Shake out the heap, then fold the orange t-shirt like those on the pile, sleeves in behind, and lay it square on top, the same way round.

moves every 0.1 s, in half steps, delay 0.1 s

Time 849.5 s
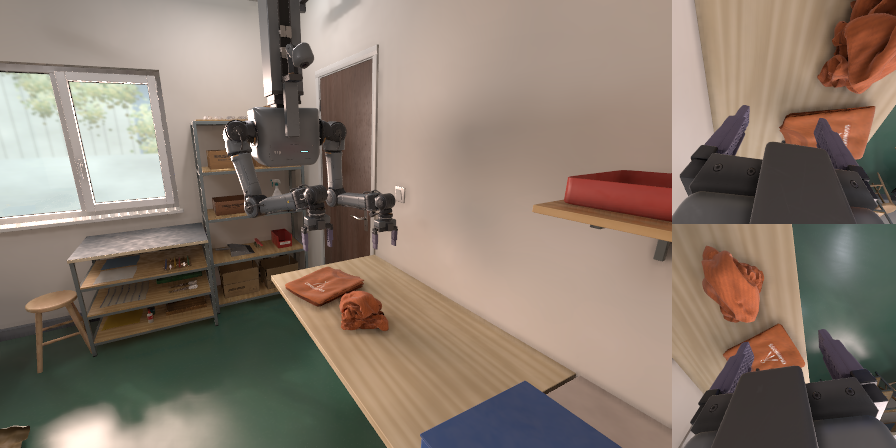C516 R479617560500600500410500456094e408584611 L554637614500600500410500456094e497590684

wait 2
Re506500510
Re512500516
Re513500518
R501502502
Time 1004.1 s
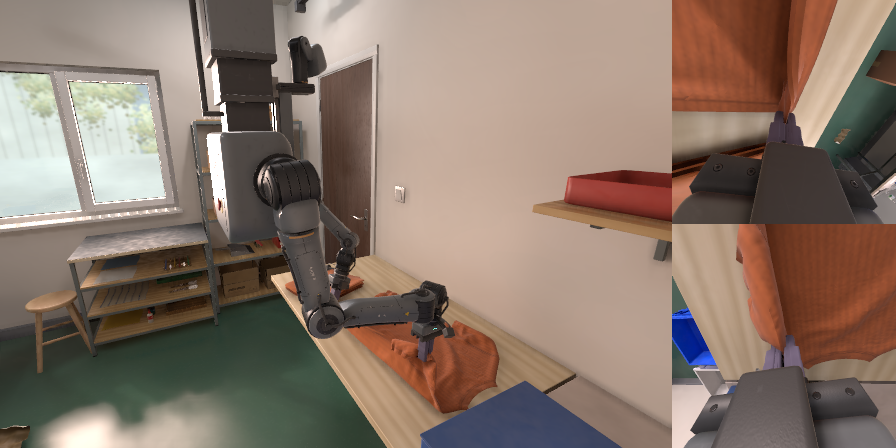C516 R566678468493600495584508554007e489616434 L492691576471594481421465449004e463569600

R542524526499500503500 L513508506493500511500
R538526524499500503500 L511508507493500511500
R531532521498500504500 L511512510494500509500
R529538520 L511514507495500508500
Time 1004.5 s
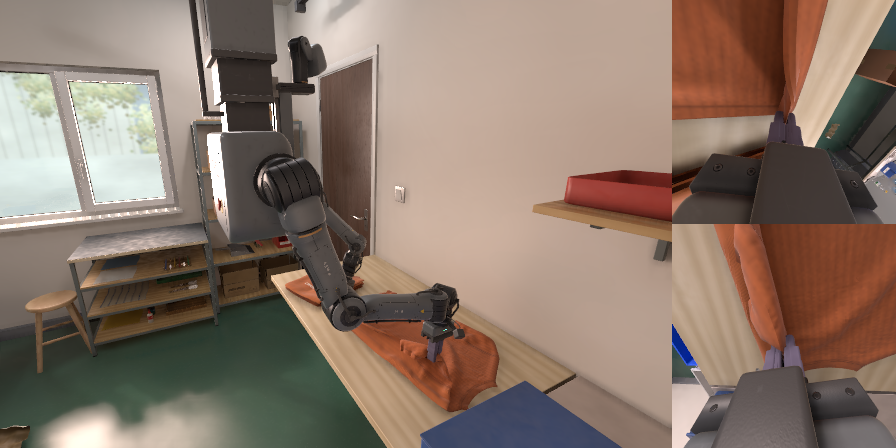C516 R575683473490599494584511554007e502613436 L494693578463590476425456451004e471573592

R528542518498500501500 L509516506498500508500
R524544513498500501500 L509516504497500507500
R518538510 L508514505496500505500
R511528507498500501500 L505510504
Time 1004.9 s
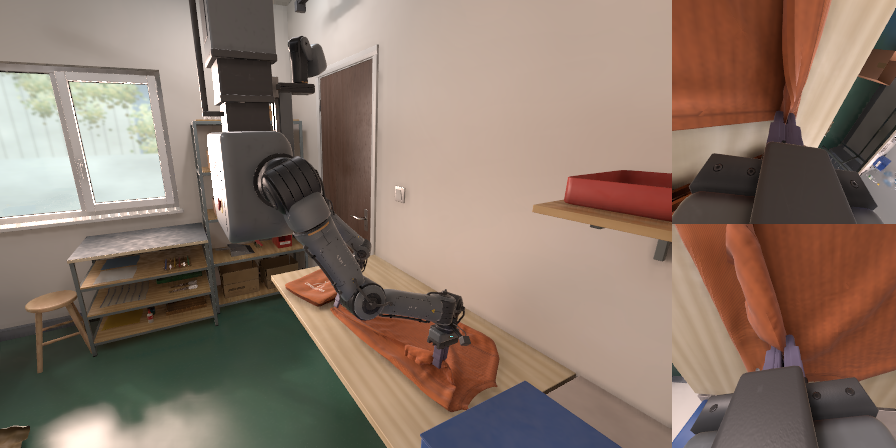C516 R581693477489599493583513553007e514607439 L497696579459587473427451452004e477579580

R505514504
L501502502
hold
R499502498
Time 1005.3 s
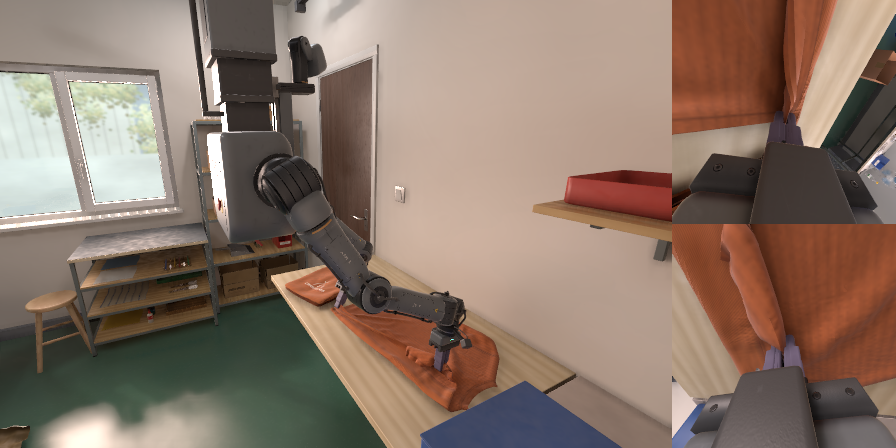C516 R582695478488599492583514553007e519604441 L497697579458587473427450453004e479582573

hold
hold
hold
R500500500501500502540 L500500500498500501534
hold
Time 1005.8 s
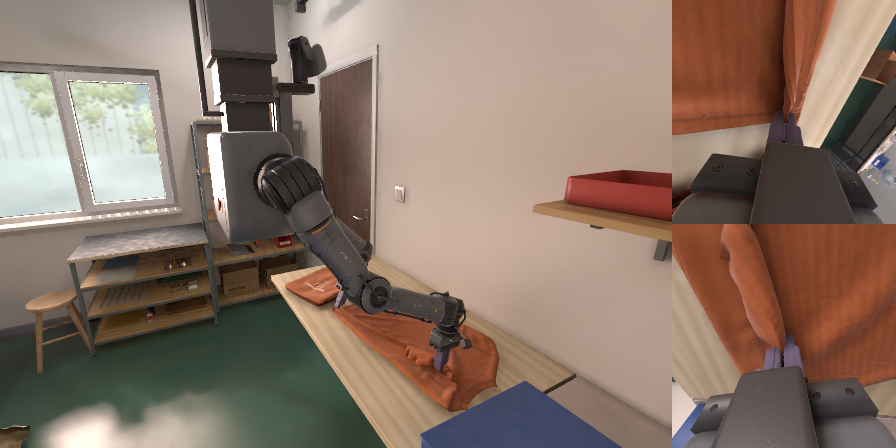C516 R582696478489599492583514553007e519604440 L497697579458587473427450453004e479582573

hold
hold
hold
hold
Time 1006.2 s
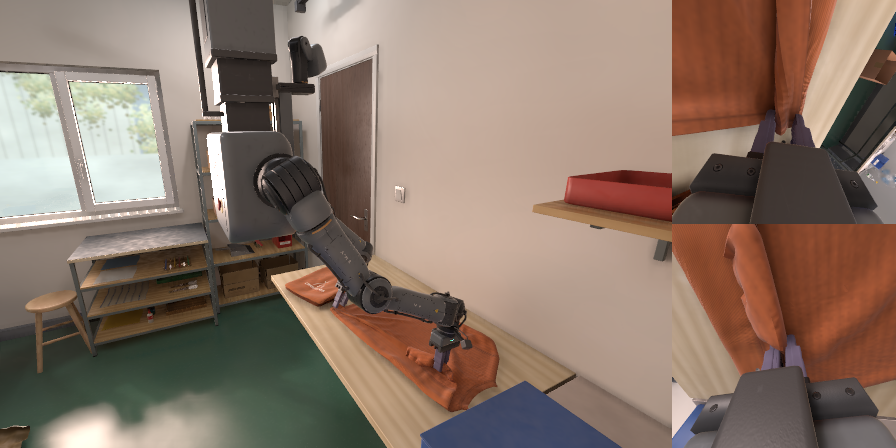C516 R582696478488599493583514553017e519604441 L497697579458586472428449453033e480583572

hold
hold
hold
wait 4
R510500505502500496500 L508502505501500497500
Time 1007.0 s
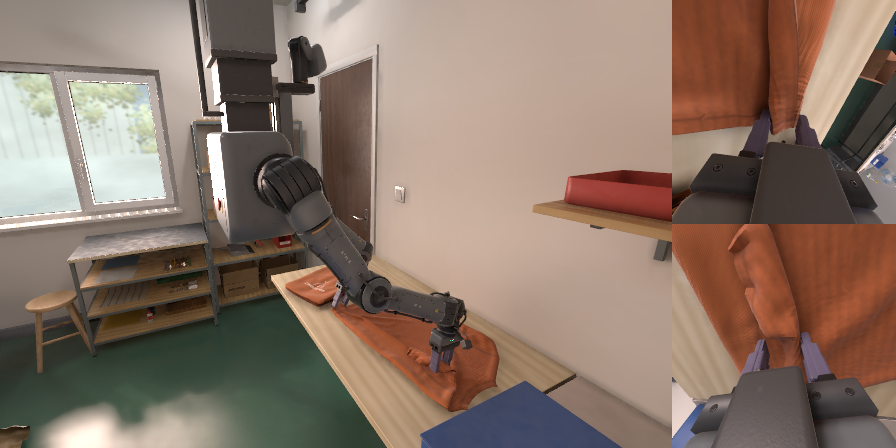C516 R582696478488599493583514553047e519604441 L497697579458586472428449453038e480582572

R523500514503500493500 L518502510504500495500
R535498523505500492500 L530500519505500492500
R546498528507500489500 L541498524506500491500
R546496528508500486500 L543496528509502488500
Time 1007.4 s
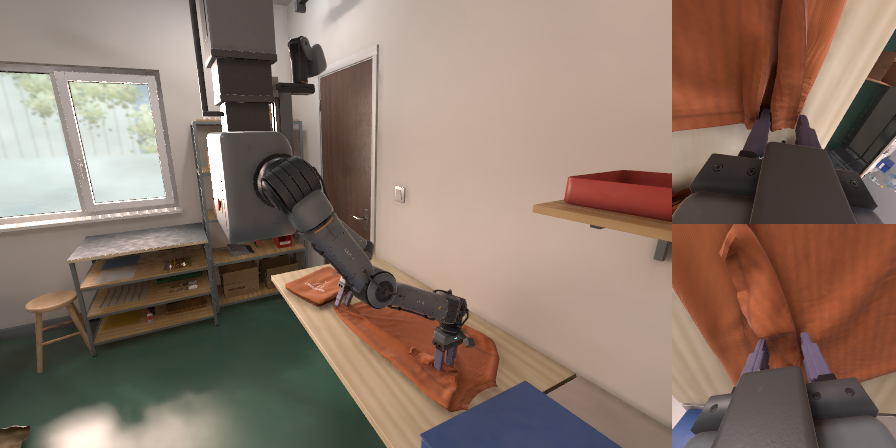C516 R588696482493600496584509554047e522601442 L502697583461589474426454452038e480583571

R542492526508500486500 L540494527509500485500
R537484526511500487500 L537488529512500481500e492468559
R534472524511500487500 L537480526514500480500e476452587
R520468514507500489500 L537470522514500480500e467452588
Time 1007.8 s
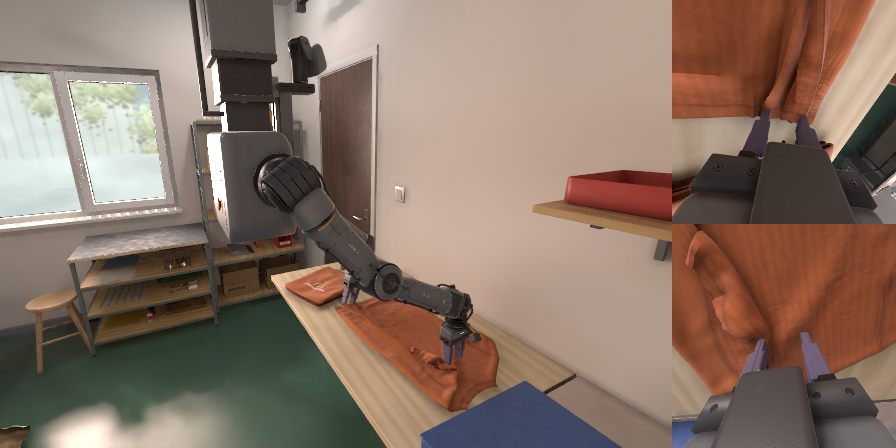C516 R597693487503600502584496554047e526598445 L511695588472594482421467449038e480579575

R510466505 L530466514510500482500
R504464500 L522462510509500485500
R505460504 L520458509509500485500
R502456503 L517454508508500486500
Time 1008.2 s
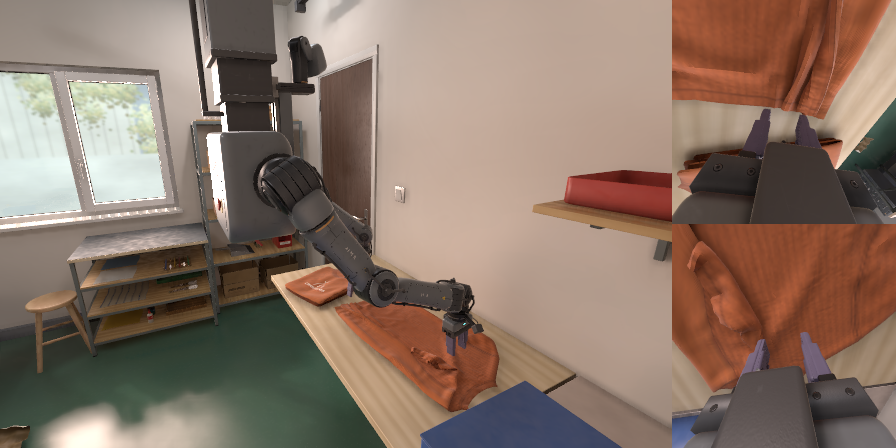C516 R599685489507600505584492554047e523601442 L517687591485598490417482447038e473570592

R501454502500500500500 L514450508509500488500
R501450502 L512444504509500488500
R503448501 L511442503508500486500
R500458500 L507452503505500490500
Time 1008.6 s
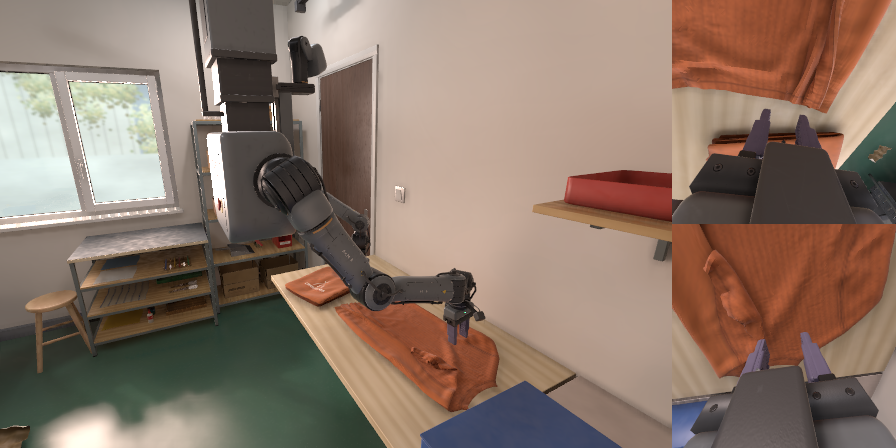C516 R600674489507600505584491554047e521602442 L520675593495600497416494446038e466561602

R500470500 L504466500503500493500
R500484500 L502484496
L500496500
hold
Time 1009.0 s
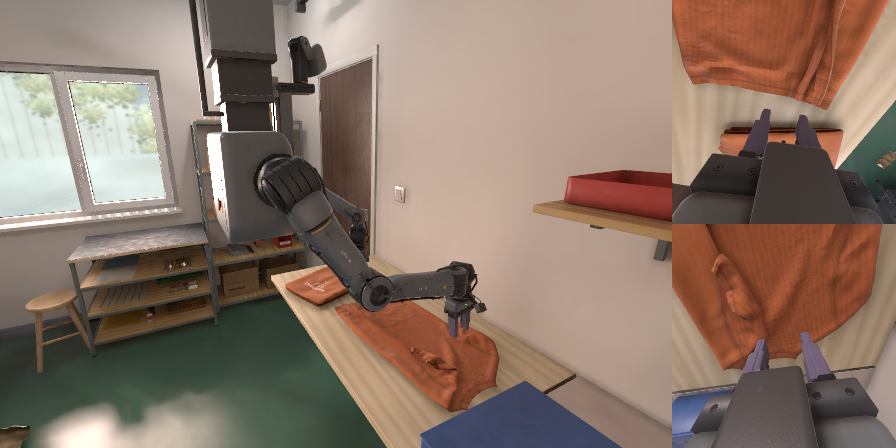C516 R600668489507600505584491554047e520603442 L521669593500600500416500446038e462557607

L500500500
hold
Re492508502
R500498500
Re495518503 L498498501e499500506
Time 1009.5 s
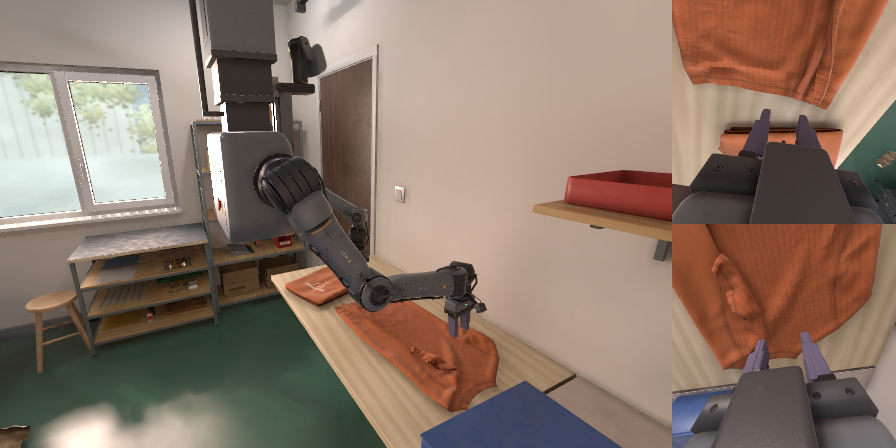C516 R600668489507600505584491554047e519604443 L521669593500600499416499446038e462557607

Re495526503 Le496504509
Re494534506 Le494512509
Re495534508 Le494514509
Re495536508 Le494516509
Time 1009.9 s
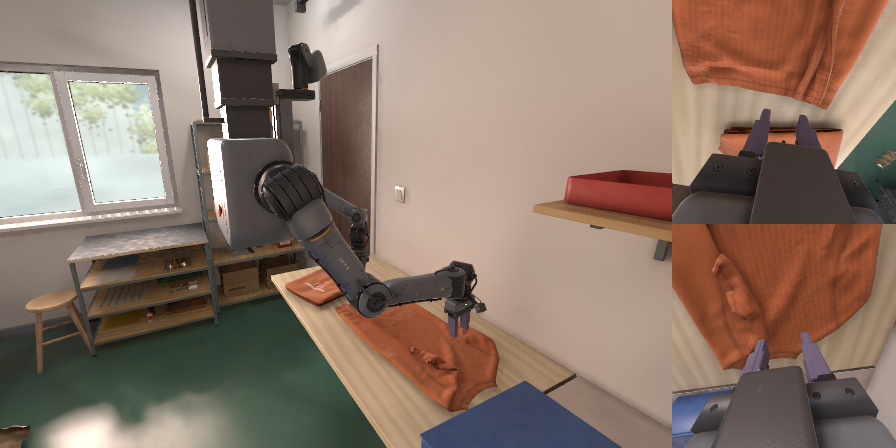C516 R600668489507600505584491554047e518609444 L521668593500600499416499446038e461558608

Re496538509 Le492518510
Re497540511 Le492520510
Re497540511 Le494520509
Re498538513 Le494520509
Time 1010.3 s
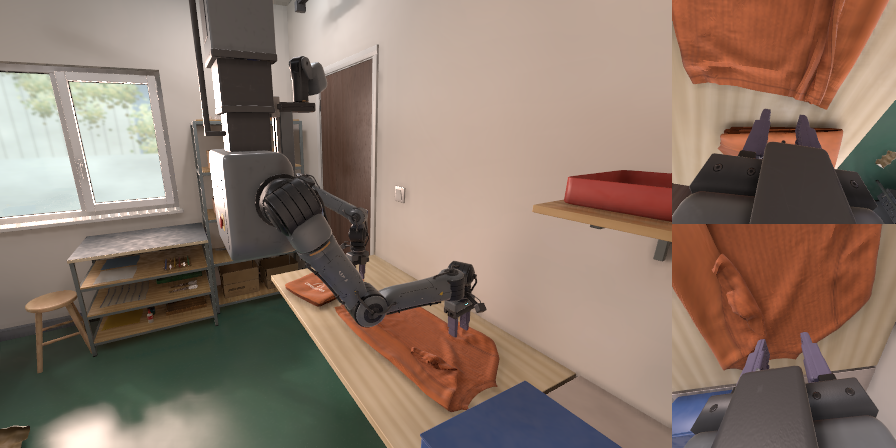C516 R599668489507600505584491554047e517617446 L521668593500600499416500446038e460562610

Re498536513 Le493520507
Re500534512 Le494520506
Re500530512 Le496516505
Re501524509 L500502500e498514504
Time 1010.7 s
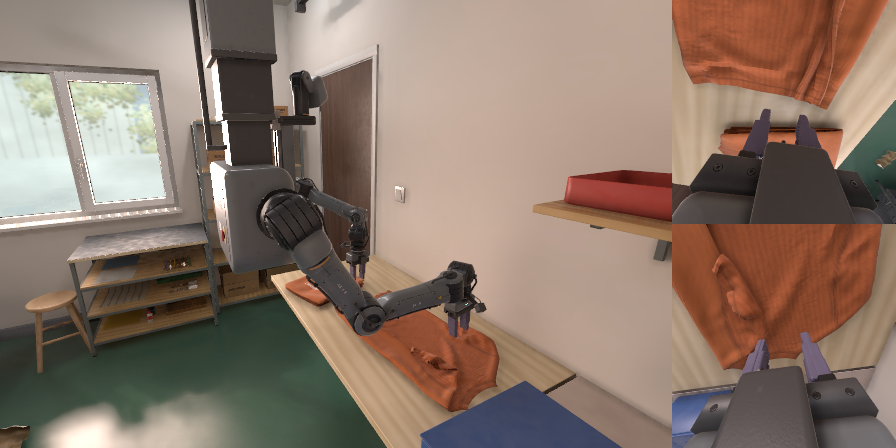C516 R599668489507600505584491554047e517625448 L521668593500600499416499446038e458567612

R500502500e500518507 Le497512502
Re500514504 Le498508501
hold
hold
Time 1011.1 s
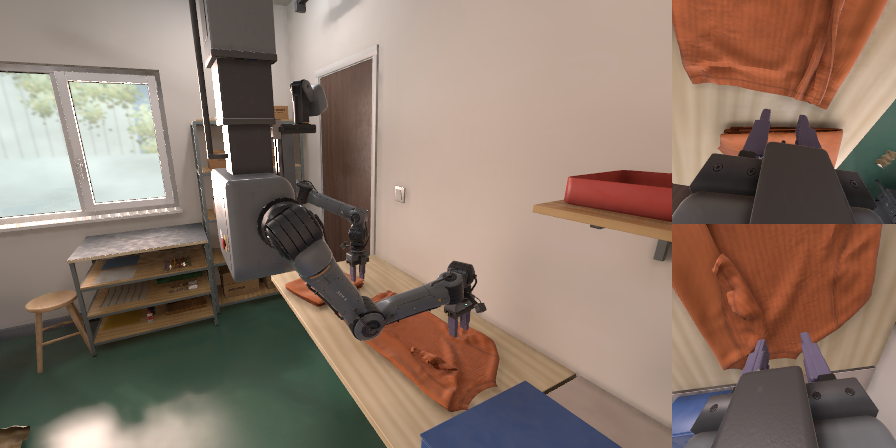C516 R600668489507600505584491554047e517630450 L521668593500600499416499446038e457569613

hold
hold
R481504495502500496489
R459506490506500491500
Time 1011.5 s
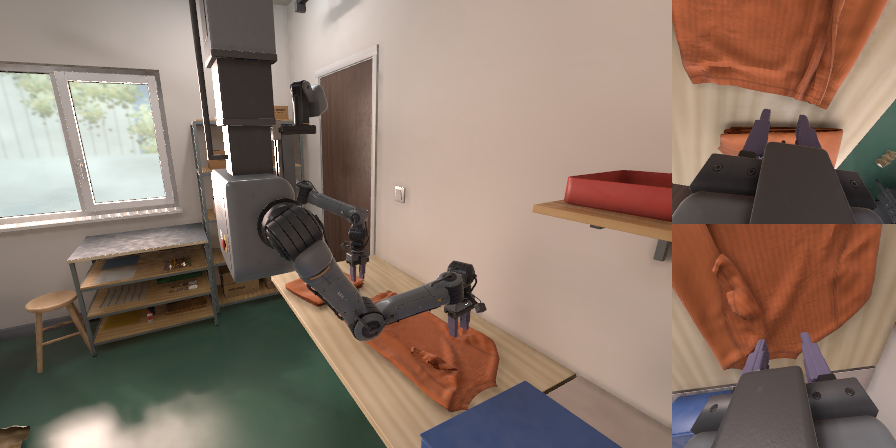C516 R599668489508600505584491554047e517630450 L521668593500600499416499446038e457569613

R435510486509500488500 L497502499
R424512483511500484500
R425516485512500481500
R433518487512500481500
